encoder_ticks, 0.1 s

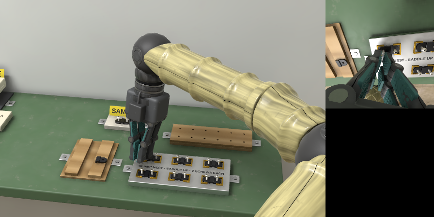R joints 99 20 80 81 -71 -87 -112, 792 48 848, -18 5 -98, -14 -99 -2, 7. Torso joints 496. Camera -6 -358 1533, 77 34 -54, 41 -91 0
3170,2271,2964,2974,1244,1053,776,7,496

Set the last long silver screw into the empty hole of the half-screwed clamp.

3182,2277,2945,2986,1254,1104,1067,4,497
